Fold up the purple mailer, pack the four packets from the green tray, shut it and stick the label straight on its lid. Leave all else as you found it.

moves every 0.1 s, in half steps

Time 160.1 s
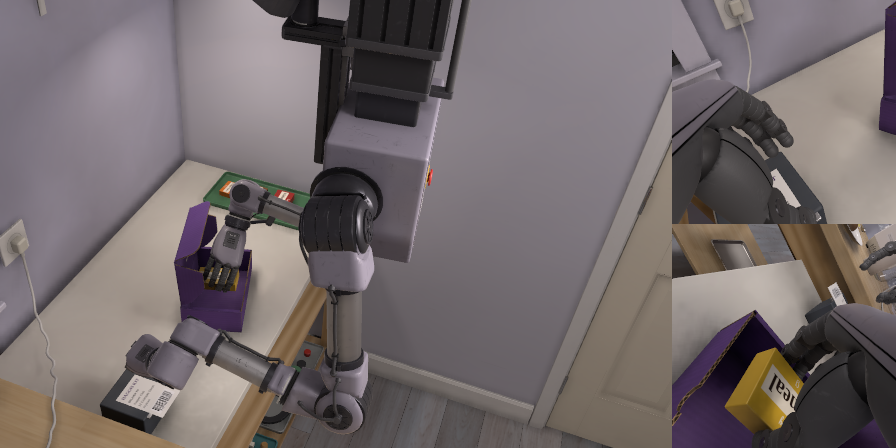C540 R452821572470595500498500400053t515512624i523580626m505580625r486579622l466576610e539773567 L431805491511592538583512446056t515489625i524418626m505418625r486417622l465418610e525769444

R469550502
R487562500
R496564499
R500558500
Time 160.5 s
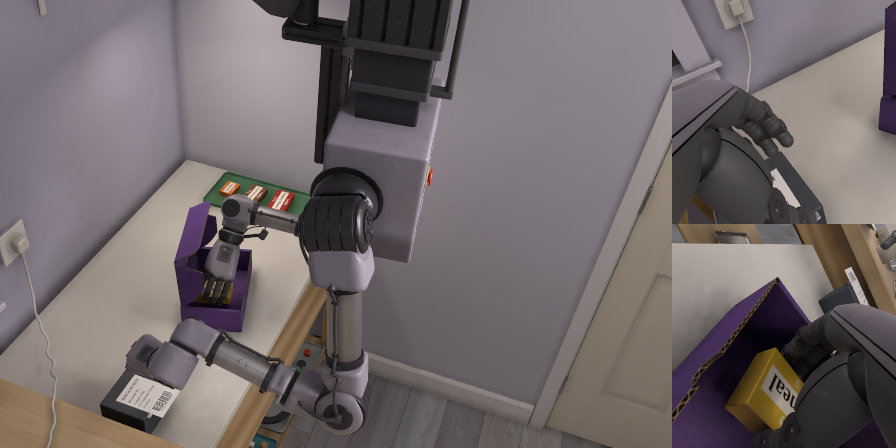C540 R449834572470595501498500400053t515512624i523580626m505580625r486579622l466576610e535773569 L431805491511592538583512446056t515489625i524418626m505418625r486417622l465418610e525769444

R500552500
R500538500
R500526500t500509499i500495499
Rt500503500i500498500m500499500r500499500
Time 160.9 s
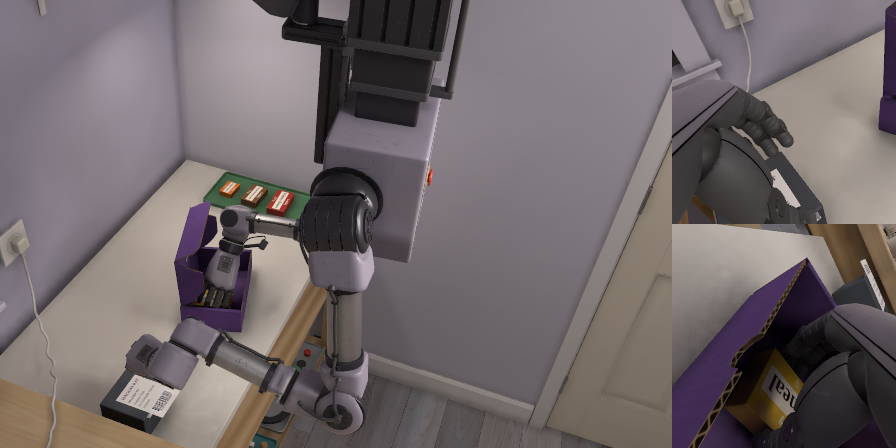C540 R449841572469595501498500400054t515512624i523580626m505580625r486579622l466576610e533773571 L431805491511592538583512446056t515489625i524418626m505418625r486417622l465418610e524769444

R500504500t500499500i500501500m500501500r500501500
Rr500501500l500501500
Ri500501500m500501500r500502500l500502500
Rt500499500i500501500m500502500
Rt500497500i500503500m500504500r500503500l499504500
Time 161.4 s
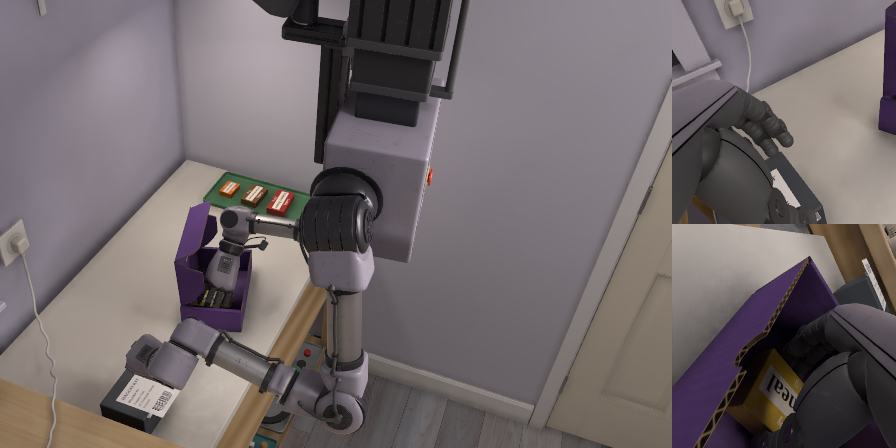C540 R449841572469595501498500400057t515510624i524582626m505582625r486581622l466577610e533773571 L431805491511592538583512446056t515489625i524418626m505418625r486417622l465418610e524769444

Rt500494500i501506500m500506500r499508500l498508500
Rt500496500m500505500l498509500
Rt500498500
Rr500501500l499503500
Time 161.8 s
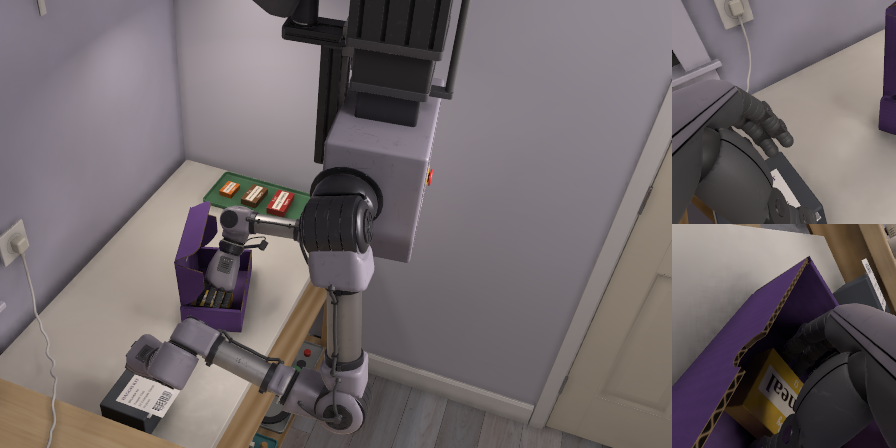C540 R449841572469595501498500400068t515505624i524588626m505588625r486588622l464587610e533773571 L431805491511592538583512446056t515489625i524418626m505418625r486417622l465418610e524769444

hold
hold
R509470501
R515442501
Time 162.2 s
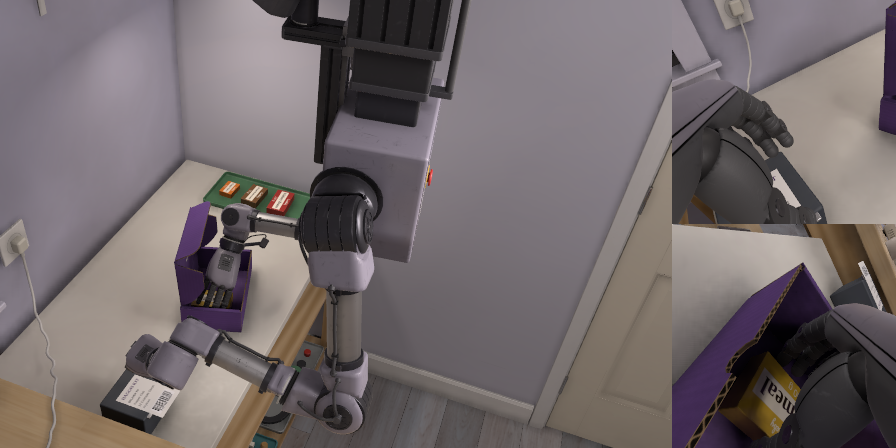C540 R450837572469595501498500400068t515505624i524588626m505588625r486588622l464586610e534773571 L431805491511592538583512446056t515489625i524418626m505418625r486417622l465418610e524769444

R521428499
R523428499
R531430498
R540438499
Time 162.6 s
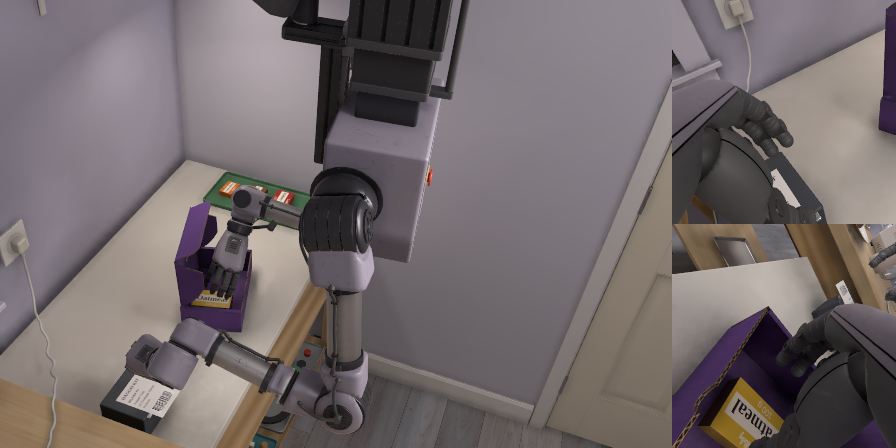C540 R456823572469595501498500400068t515505624i524588626m505588625r486588622l464586610e541773568 L431805491511592538583512446056t515489625i524418626m505418625r486417622l465418610e524769444

R559448499
R568460507500502500500t500499500i500502500m500502500r500502500l499503499
R556480547500518500500
R531494591500532500500
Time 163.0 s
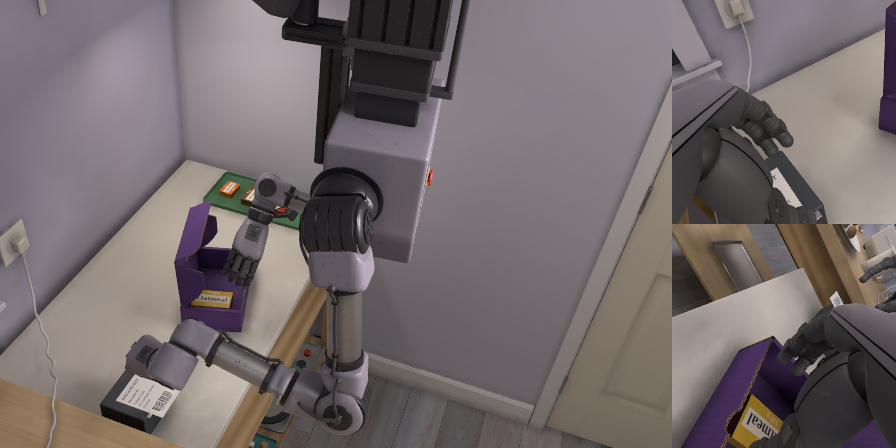C540 R467816578469595504490500401070t515504624i524589626m505590625r485590622l463588610e554772571 L431805491511592538583512446056t515489625i524418626m505418625r486417622l465418610e524769444

R517500621499540498500
R512502623500542500500
R509504620500544500500
R503502617498546501500
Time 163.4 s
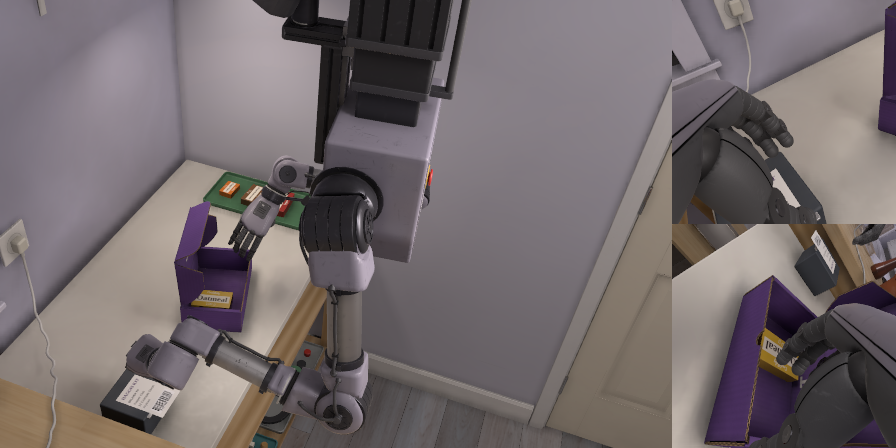C540 R469816603472595512460500408070t515504624i524590626m505590625r485590622l463588609e567764602 L431805491511592538583512446056t515489625i524418626m505418625r486417622l465418610e524769444

R501502622501548502500
R497502623501546502500
R495506622501548502500
R491504623503550501500
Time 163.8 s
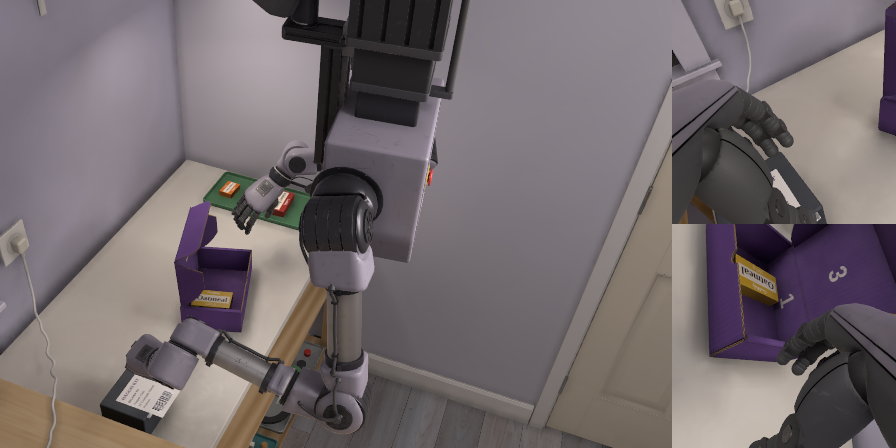C540 R469816628477595520432499427070t515504624i524590626m505590625r485590622l463588609e572751624 L431805491511592538583512446056t515489625i524418626m505418625r486417622l465418610e524769444

R488506620503552501500
R484506621502554499500
R481508620502556499500
R480508623503560501500
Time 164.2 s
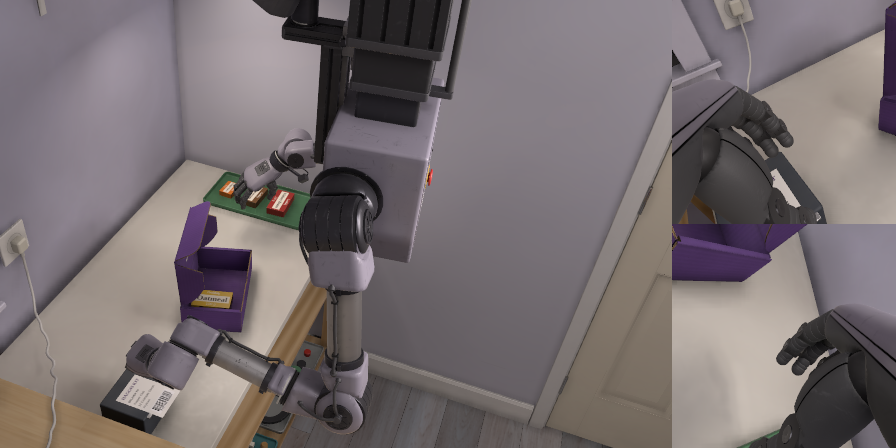C540 R466818653487595527409500458070t515504624i524590626m505590625r485590622l463588609e569747632 L431805491511592538583512446056t515489625i524418626m505418625r486417622l465418610e524769444

R480510616503562501500
R478512611502566499500
R478514598502566499500
R479516589502568499500
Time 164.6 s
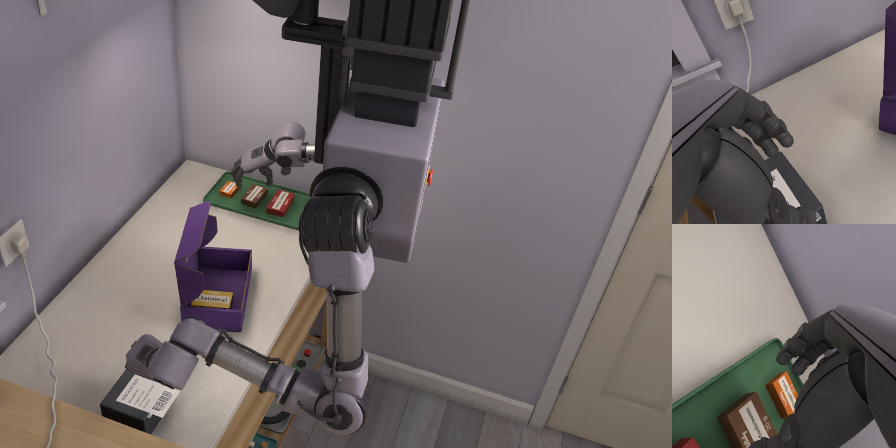C540 R463820676501596530400500503070t515504624i524590626m505590625r485590622l463588609e559752630 L431805491511592538583512446056t515489625i524418626m505418625r486417622l465418610e525769444

R485518575504568499500
R488518557504562499500
R493514530502540499500
hold
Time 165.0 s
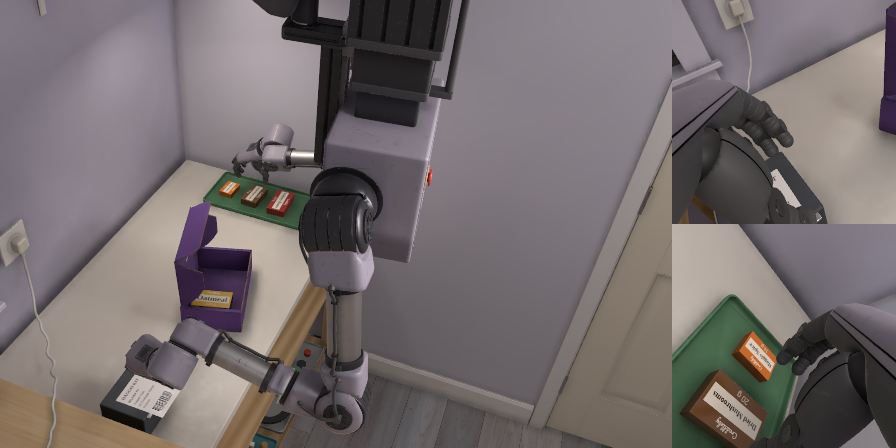C540 R461822686511595528407500537070t515504624i524590626m505590625r485590622l463588609e548758626 L431805491511592538583512446056t515489625i524418626m505418625r486417622l465418610e525769444

hold
R501504497502500499500
R500502500
R500506500
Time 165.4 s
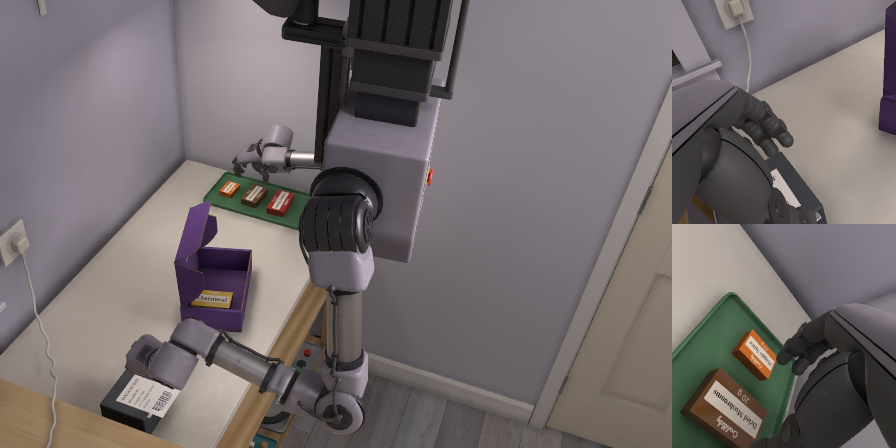C540 R461822686511595529407500538070t515504624i524590626m505590625r485590622l463588609e547758625 L431805491511592538583512446056t515489625i524418626m505418625r486417622l465418610e524769444

R501534502
R500564500
R499572498
R497562499
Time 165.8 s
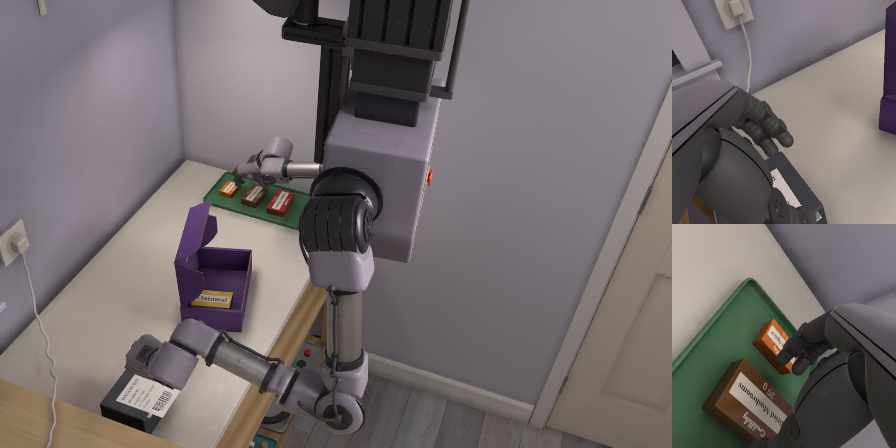C540 R461833686512595528407500538070t515504624i524590626m505590625r485590622l463588609e542761621 L431805491511592538583512446056t515489625i524418626m505418625r486417622l465418610e525769444

R498550501
R500542500
R502524499
R500508500
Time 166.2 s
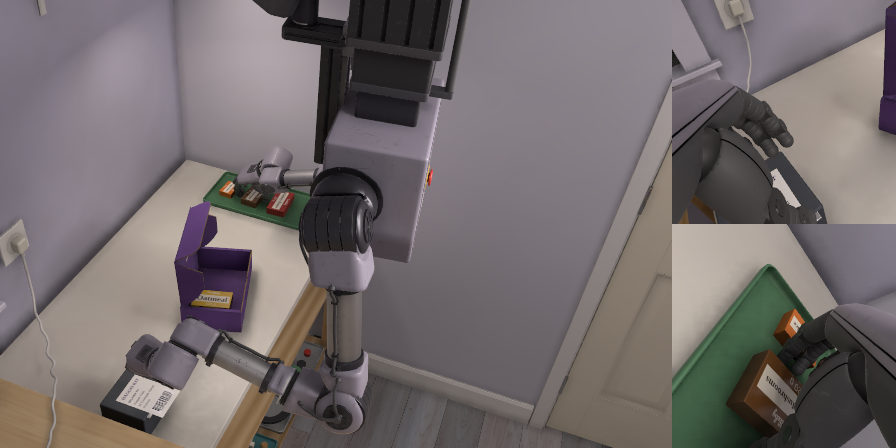C540 R461841686512595529407500538070t515504624i524590626m505590625r485590622l463588609e537763618 L431805491511592538583512446056t515489625i524418626m505418625r486417622l465418610e525769444

hold
Rt500502500m500498500r500499500l500499500
Rt500505500i500497500m500495500r500496500l501496500
Rt500505500l501497500
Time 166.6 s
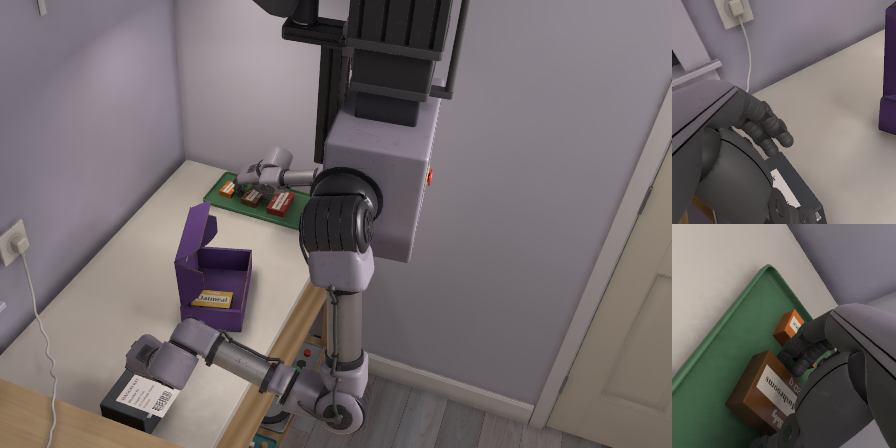C540 R461841686512595529407500538065t515507624i524588626m505587625r486588622l465582611e536763618 L431805491511592538583512446056t515489625i524418626m505418625r486417622l465418610e524769444

Rt500505500i500497500m500495500r500496500l500500499
Rt500505500i500496500m500495500r500496500l499502498
Rm500495500r500496500
Rt500504500i500496500m500495500r500495500l499506498
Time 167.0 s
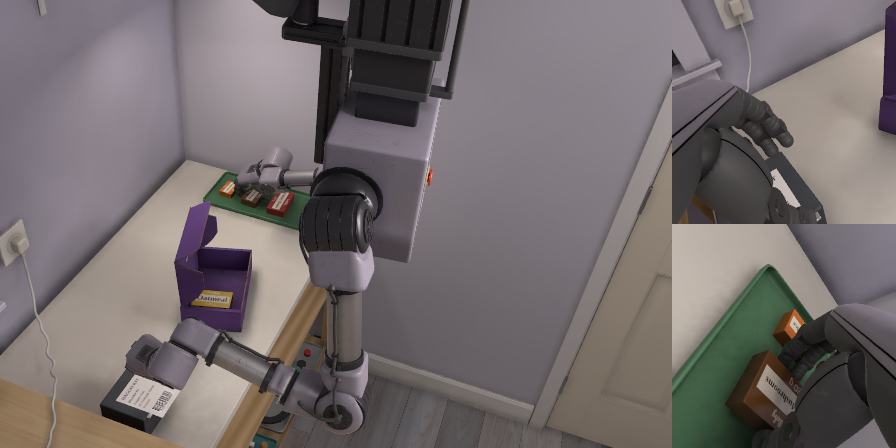C540 R461841686512595529407500538055t515512624i524584626m505581625r486583622l464583610e537763618 L431805491511592538583512446056t515489625i524418626m505418625r486417622l465418610e524769444

Rt500504500i500496500m500495500r500495500l499506499
Rt500504500i500496500m500495500r500495500
Rt500499500i500496500m500500499r500495500
Ri500495500m500501500r500495500
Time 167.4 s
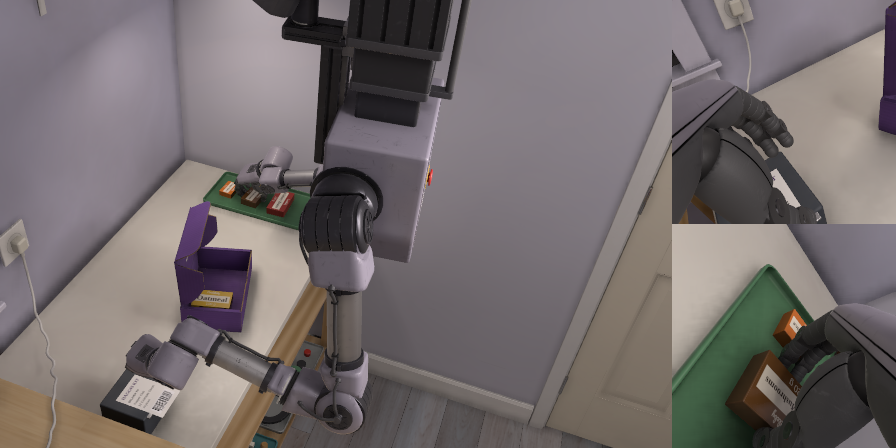C540 R461841686512595529407500538051t515513624i523579626m505578625r487577622l463588609e537763618 L431805491511592538583512446056t515489625i524418626m505418625r486417622l465418610e524769444

Ri500495500r500495500
Ri499494500r500499500
Rt500502500i500499500m500499500r500499500l500499500
Rt500508499i500498499m500498499r500499499
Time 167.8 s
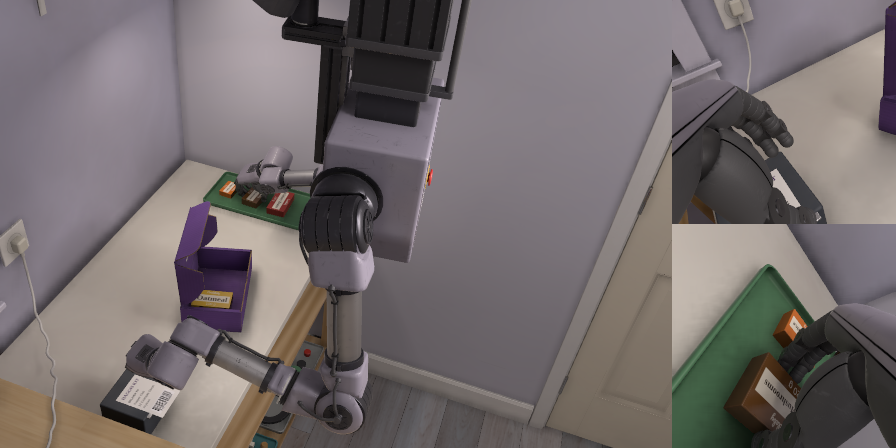C540 R461841686512595529407500538051t515511624i523576626m505579625r487575622l463587609e537763618 L431805491511592538583512446056t515489625i524418626m505418625r486417622l465418610e524769444

Rt501513499i500497499m500497499r500498499l500499500
Rt501513499i500495499l500498500
Ri499493499m500497500
Rt500511499i499492499
Rl500499500
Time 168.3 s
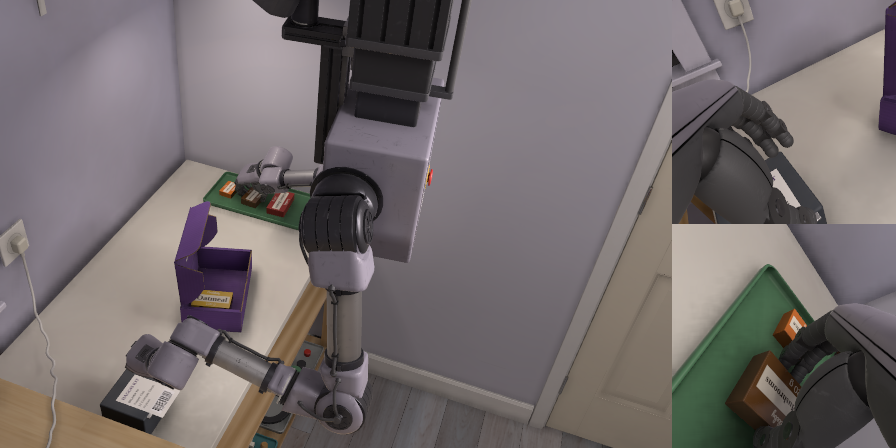C540 R461841686512595529407500538047t515515624i523577625m505577625r487575622l464585609e537763618 L431805491511592538583512446056t515489625i524418626m505418625r486417622l465418610e524769444

Rl500499500
R500498500l500499500
R500484500
R500468500l500499500
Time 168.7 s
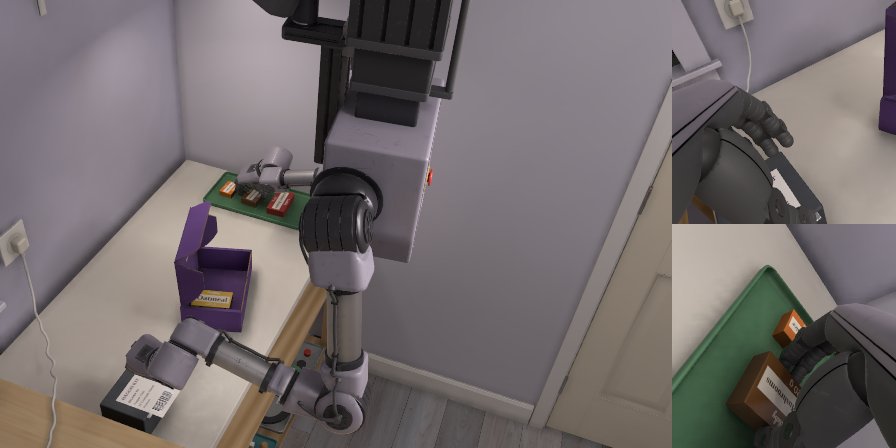C540 R461840686512595529407500538047t515515624i523576625m505577625r487574621l464584609e537763618 L431805491511592538583512446056t515489625i524418626m505418625r486417622l465418610e524769444

R501458502
R500456500500496500500
R505458484500474500500
R509462465500450500500m500497499l500499500
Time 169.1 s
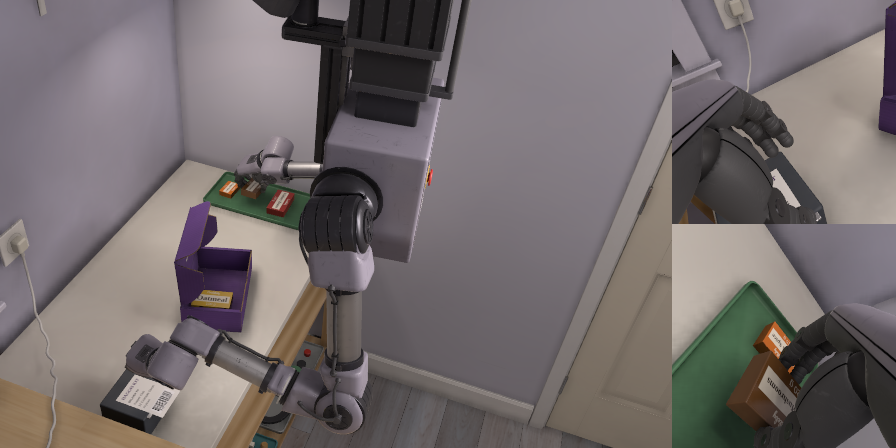C540 R461831685509595530405500531047t515515624i523576625m505577625r487574621l464583609e544761622 L431805491511592538583512446056t515489625i524418626m505418625r486417622l465418610e524769444

R516464446500436500500
R519468437498434501500
R521470423497430499500
R523474418497432499500
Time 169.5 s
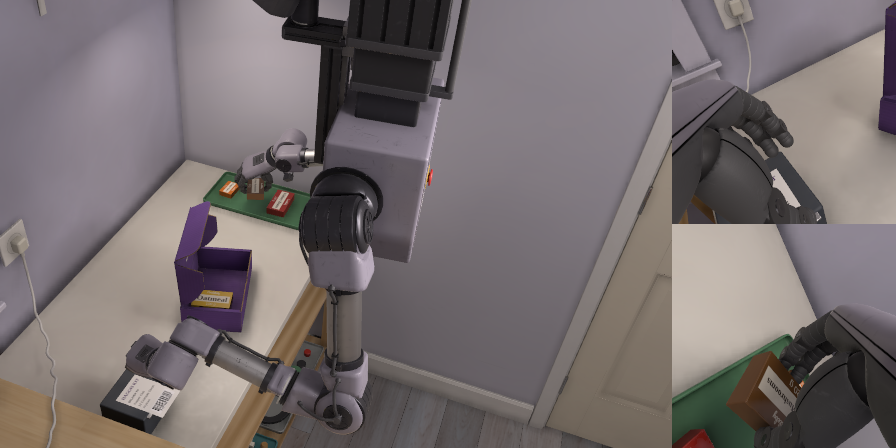C540 R464825674497595531400500492047t515515624i523576625m505577625r487574621l465582609e559753629 L431805491511592538583512446056t515489625i524418626m505418625r486417622l465418610e524769444

R523474406498430501500t502511499l500499500
R524478397498432501500
R522482391498434501500
R519484382497434499500
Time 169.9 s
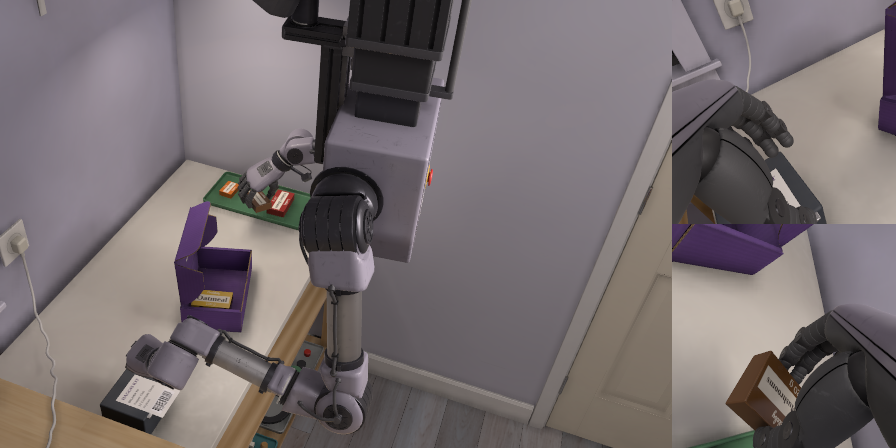C540 R468820651482595526419500442047t515515624i523576625m505577625r487574621l465581609e568744634 L431805491511592538583512446056t515489625i524418626m505418625r486417622l465418610e524769444

R514486379497436499500
R509488377497438499500
R505490378498442501500
R500492375498444501500
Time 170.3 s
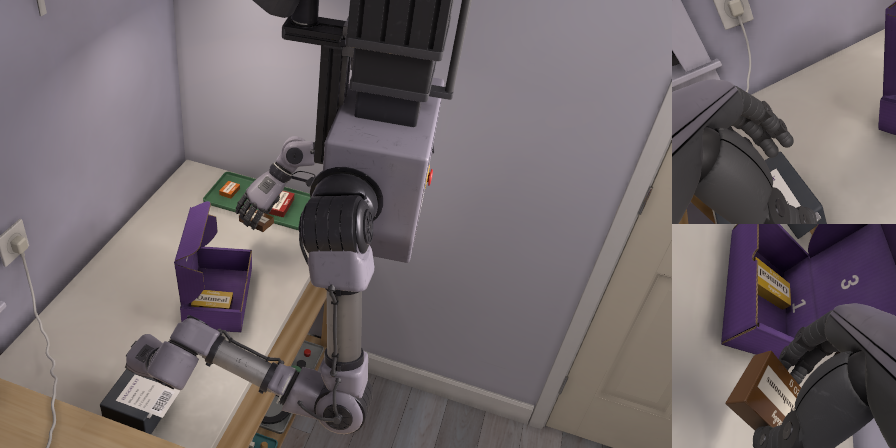C540 R470817626473595516451501413047t516515624i523576625m505577625r487574621l465581609e569749629 L431805491511592538583512446056t515489625i524418626m505418625r486417622l465418610e524769444

R494494375497448499500
R488494377497450499500
R484494377500452500500
R481494386500456500500
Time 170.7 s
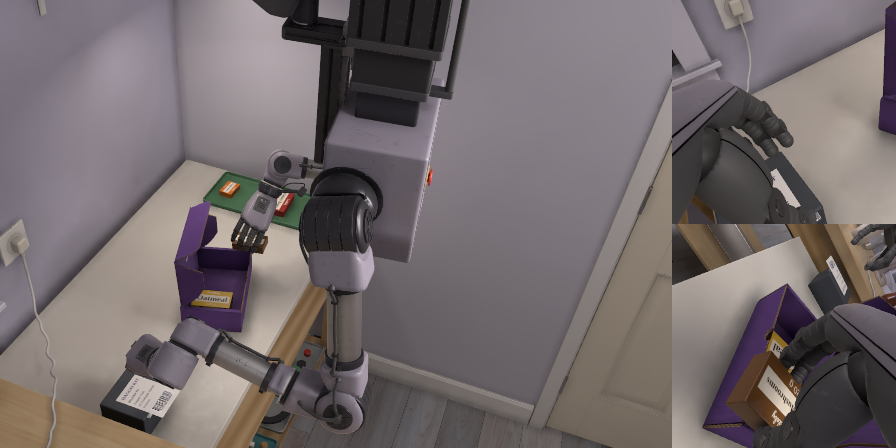C540 R468816601469595505485501401047t516515624i523576625m505577625r487574621l465581609e562764608 L431805491511592538583512446056t515489625i524418626m505418625r486417622l465418610e525769444

R485496425499472498500
hold
R499500498
hold
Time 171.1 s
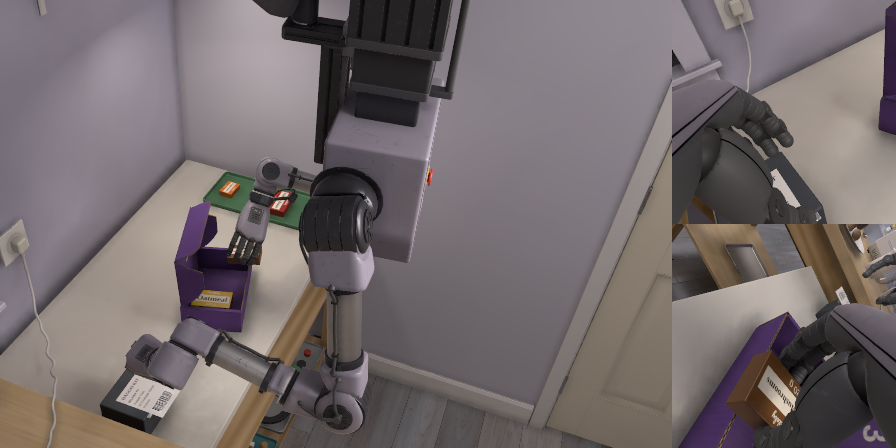C540 R467815591469595501498501400047t516515624i523576625m505577625r487574621l465581609e556769596 L431805491511592538583512446056t515489625i524418626m505418625r486417622l465418610e525769444

R495502497498500501500
R472510499
R446518501
R430522500
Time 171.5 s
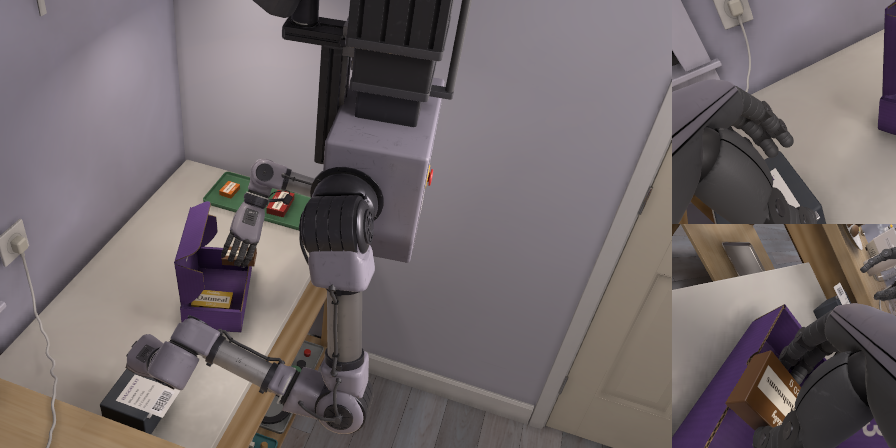C540 R461817591469595500498500400047t516515624i523576625m505577625r487574621l465581609e550771594 L431805491511592538583512446056t515489625i524418626m505418625r486417622l465418610e525769444

R433524501
R452536501
R469548502
R485560501
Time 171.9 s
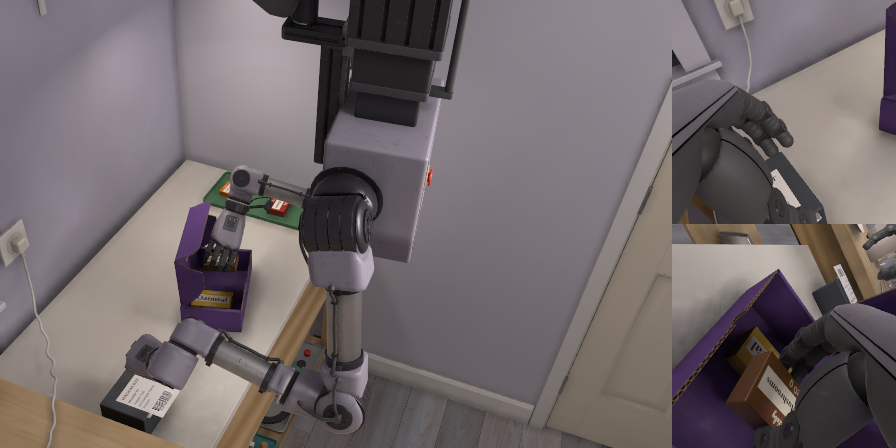C540 R450825591469595500498500400047t516515624i523576625m505577625r487574621l465581609e538772590 L431805491511592538583512446056t515489625i524418626m505418625r486417622l465418610e525769444

R494564500
R500558500
R500552500t500511498m500497499r500500501l500499500
R500540500
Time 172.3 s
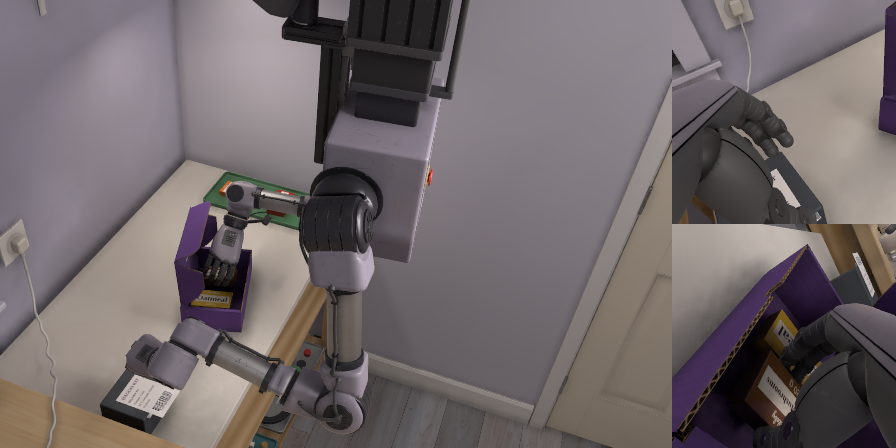C540 R450836591469595500498500400047t516515624i523576625m505577625r487574621l465581609e534772589 L431805491511592538583512446056t515489625i524418626m505418625r486417622l465418610e525769444

R500524500t500509499i500495499m500498499
R500512500t500503500i500498500m500499500r500500499
R500504500t501500500i500501500m500501500l500501500
Rt501499500r500501499l500502500
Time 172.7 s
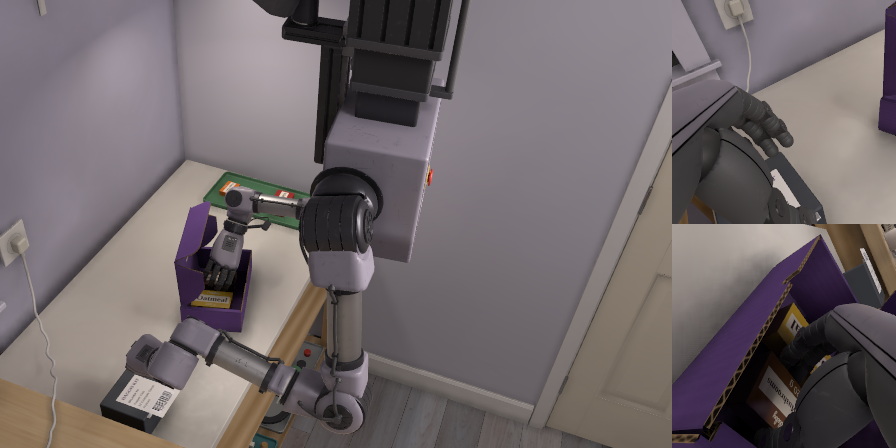C540 R449841592469595500498500400048t515514624i523577625m505577625r487574621l465581609e533772589 L431805491511592538583512446056t515489625i524418626m505418625r486417622l465418610e524769444

Ri500501500m500501500
Rt500499500i500501500m500502500r500502500l500502500
Rt500497500i500503500m500504500r500503500l499504500
Rt500495500i501506500m500508500r499508500l500502501
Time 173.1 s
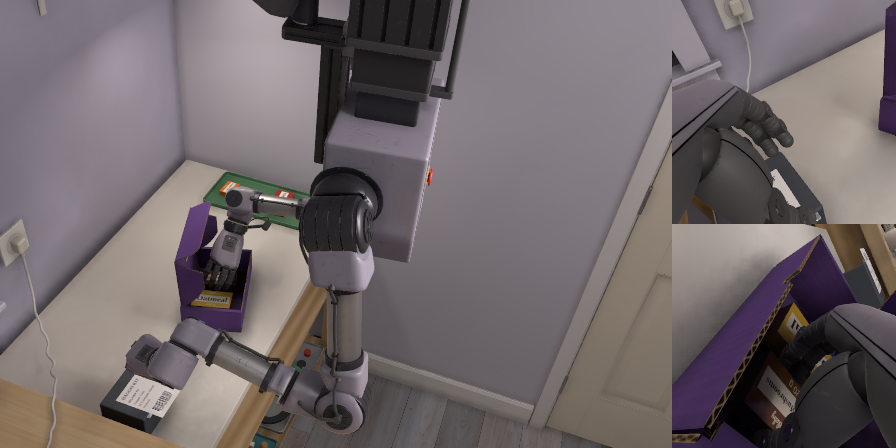C540 R449841592469595501498500400052t516512624i523579625m505578625r487576621l464584609e533772589 L431805491511592538583512446056t515489625i524418626m505418625r486417622l465418610e524769444

Rt500496500m500509500r499508501l500502500
Rt500499500m500508500
Rl500499500
Rm500503501r500501500
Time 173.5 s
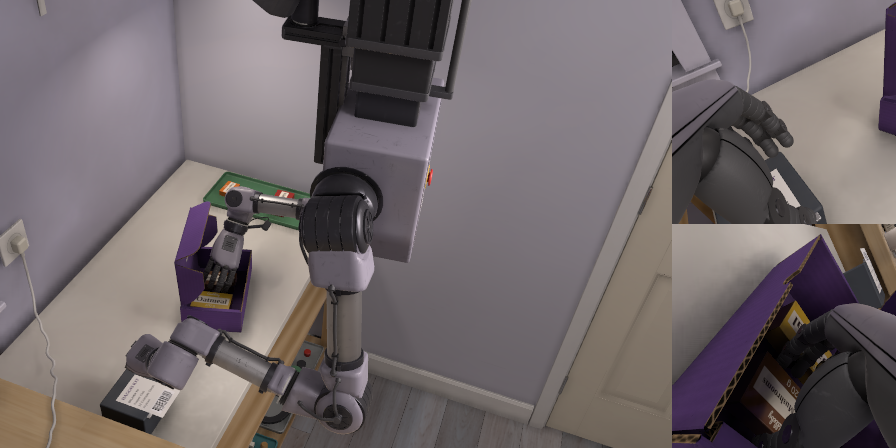C540 R449841592469595501498500400062t516509624i524584625m505587625r486584622l464585609e533772589 L431805491511592538583512446056t515489625i524418626m505418625r486417622l465418610e524769444

hold
Rm500501501
Rm500500501
R502496499m500499500
R508472499
R515446499m500498499
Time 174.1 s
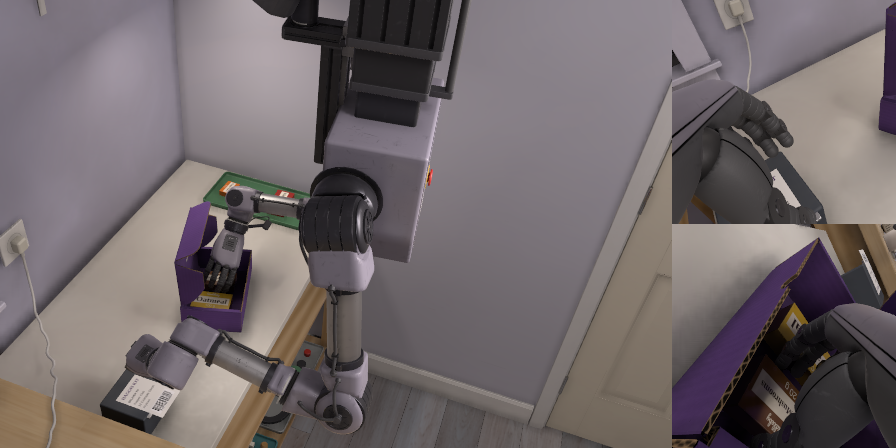C540 R450840591469595500498500400062t516509624i524584625m505587626r486585622l464584610e535772589 L431805491511592538583512446056t515489625i524418626m505418625r486417622l465418610e524769444

R519430500
R522430501
R530434501m500499500
R540438501
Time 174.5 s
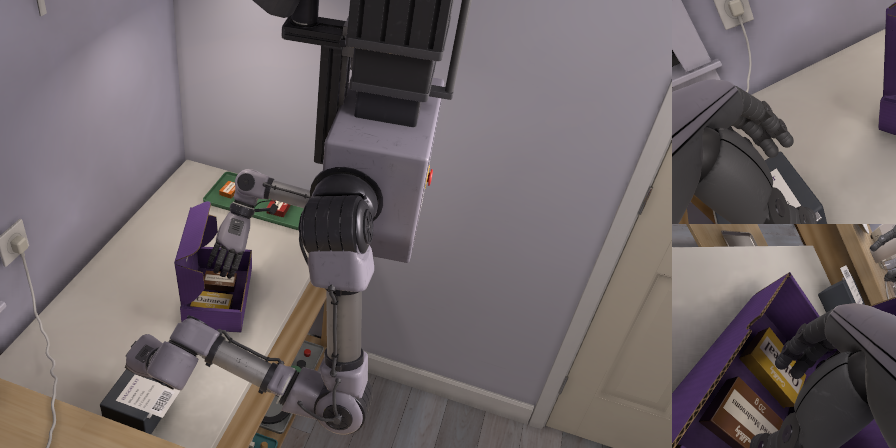C540 R455824591469595501498500400061t516509624i524584625m505585625r486585622l464584610e543772591 L431805491511592538583512446056t515489625i524418626m505418625r486417622l465418610e524769444

R559448499
R568460507500502500500i500501500l500501500
R553478550500518500500
R526494597500536500500
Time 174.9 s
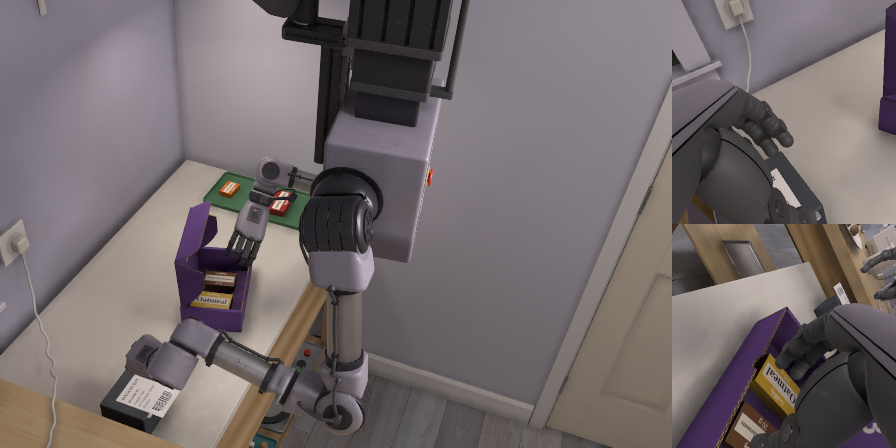C540 R467816594469595503493501400061t516509624i524585625m505585625r486585622l464585610e558768600 L431805491511592538583512446056t515489625i524418626m505418625r486417622l465418610e524769444

R507502626499546498500
R499502629498548501500
R490502626500550500500
R484504628501552502500
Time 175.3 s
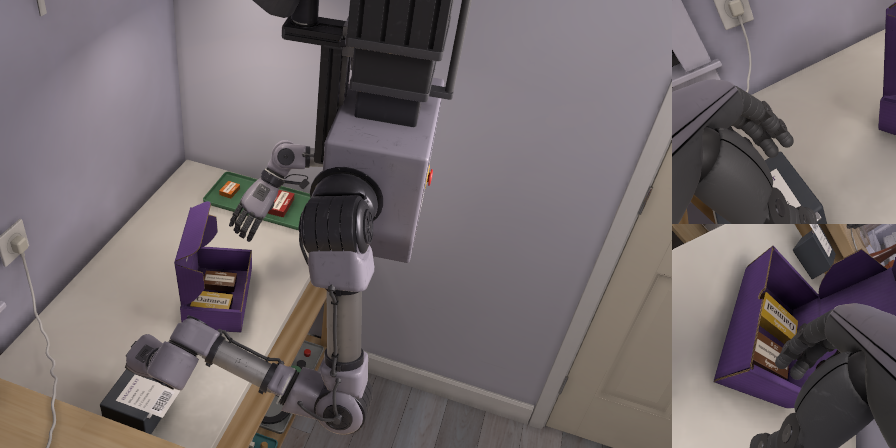C540 R467816621472595512460500408061t516509624i524585625m505585625r486585622l464585610e565753626 L431805491511592538583512446056t515489625i524418626m505418625r486417622l465418610e524769444

R475504627501554502500
R471504626501554502500
R461504623503556501500
R457506622502560499500
